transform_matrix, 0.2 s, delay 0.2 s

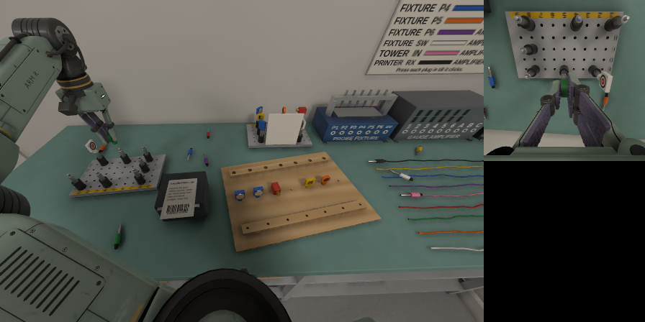R 757 261 132, 0 0 -100, 13 99 0, 9. Base. Camera 235 -20 451, 69 -18 -70, -25 -97 0
matrix: -0.991 0.132 -0.002 0.757 0.132 0.991 -0.002 0.261 0.002 -0.002 -1.000 0.132; gripper: 0.009
base: 0.000 0.000 0.000

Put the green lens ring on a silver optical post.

matrix: -0.991 0.133 -0.001 0.757 0.133 0.991 -0.002 0.259 0.001 -0.002 -1.000 0.122; gripper: 0.000
